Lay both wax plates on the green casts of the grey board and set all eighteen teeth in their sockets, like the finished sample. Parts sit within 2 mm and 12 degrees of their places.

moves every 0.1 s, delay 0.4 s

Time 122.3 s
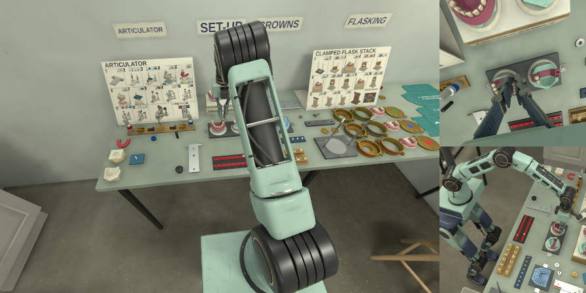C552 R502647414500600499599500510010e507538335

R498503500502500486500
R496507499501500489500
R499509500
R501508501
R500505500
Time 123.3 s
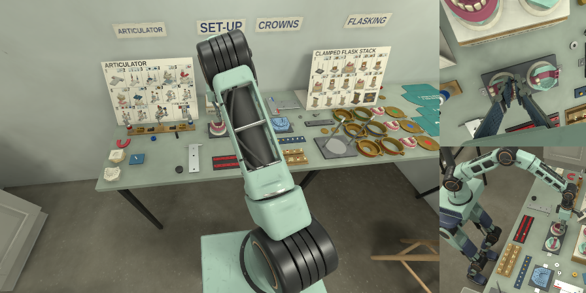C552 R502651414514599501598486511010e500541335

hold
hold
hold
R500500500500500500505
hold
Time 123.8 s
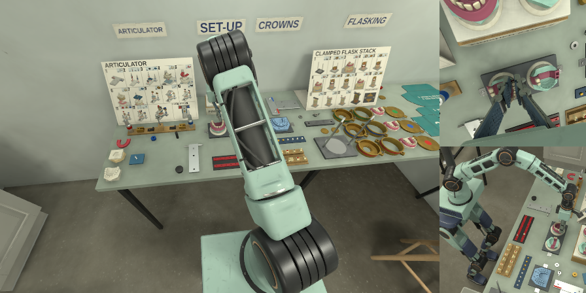C552 R502651414514599501598486511010e500541335

hold
hold
hold
hold
R500492499
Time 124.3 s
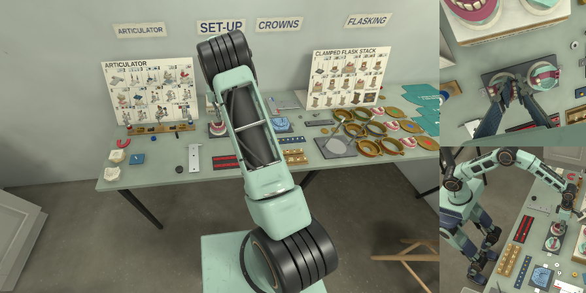C552 R502651414514599501598486511015e500541335

R502485497500502500500
R509485484500508501500
R517491469500514502500
R523495459500521502500
R526498454500527502500
R527500451500535503500
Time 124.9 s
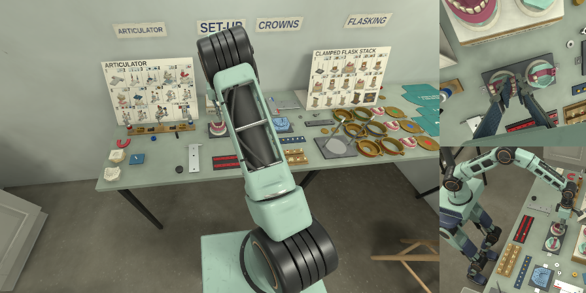C552 R502648413514599501599486510015e500539334

R527500451501540503500e505476477
R528501452501543503500e504478477
R527503451501545503500e507480478
R527506452501542503500e508483480
R527511454502539502500
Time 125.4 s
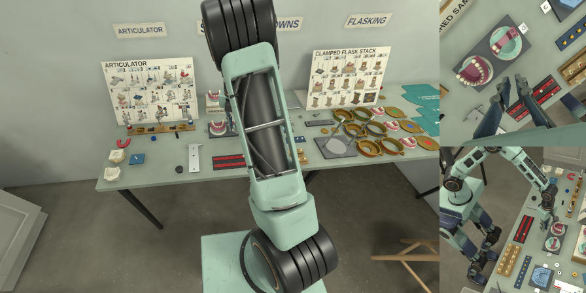C552 R516645388508600497590491458015e504523322

R522516462502532501500
R516521472501525501500
R509520484500517500500
R504516493500511500500
R501509498500506500500
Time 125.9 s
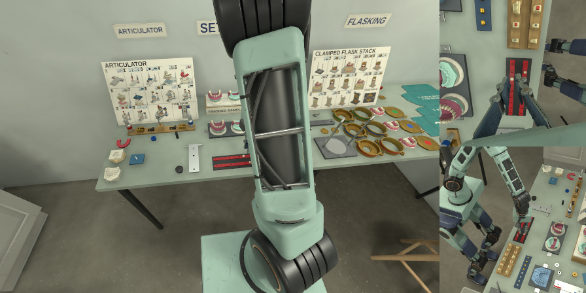C552 R530649362501600499534499406015e508513310

hold
hold
hold
R499505500
R499510500
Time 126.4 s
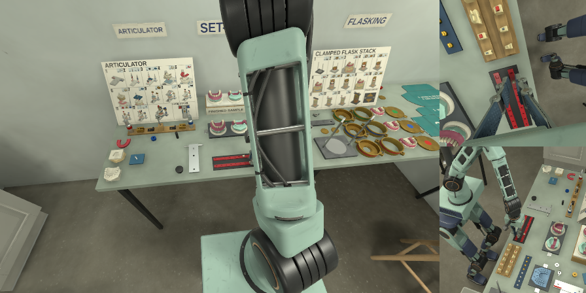C552 R533657355500600500509500400015e509514312

R499509500
R500505500
hold
hold
hold
R500500500500500500494
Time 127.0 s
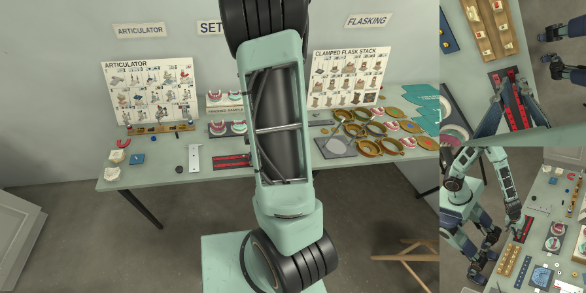C552 R533660355500600500510500400015e509516314

hold
hold
hold
R500496500500499500500
R500488500500498500500
R499479507500493500500
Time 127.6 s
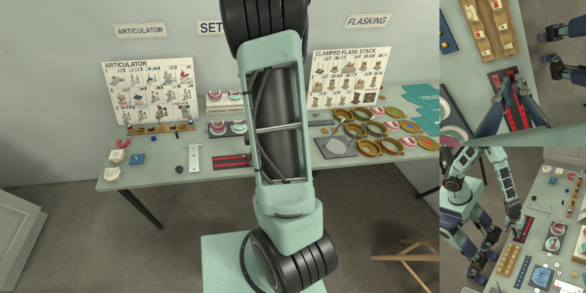C552 R533660355500600500510500400009e510516315

R498472518500487500500
R498473532500480500500
R497478546500472499500
R496487553500466499500
R496493557500461500500
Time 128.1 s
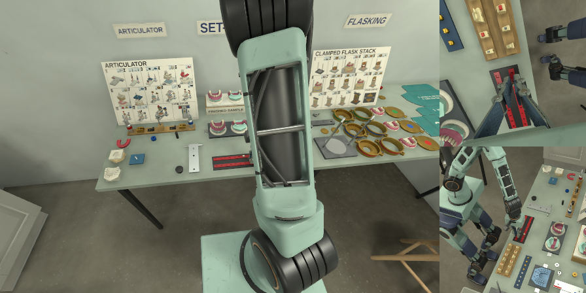C552 R533655357500600500515500401008e509513312

R496497557500459500500
R496499557501460500500
R496501554501463500500
R497502547501470501500
R497504537502477501500
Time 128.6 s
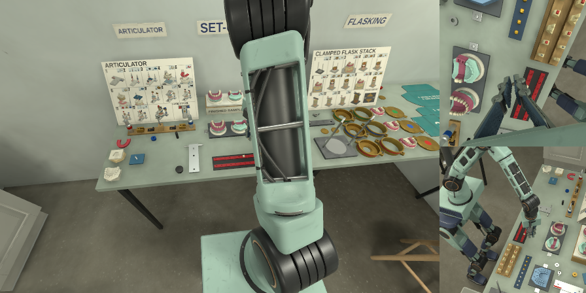C552 R532645381500600499565499424008e512518318

R498505525502484500500
R499504513501490500500
R500502505
R500501500501499500500
hold
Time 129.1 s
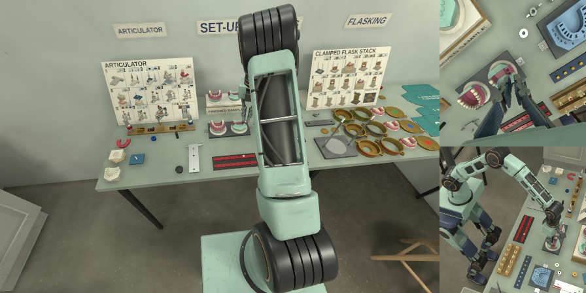C552 R530646407500600499596500474008e518532333

hold
R500504500
R500508500
R500509500
R500507500
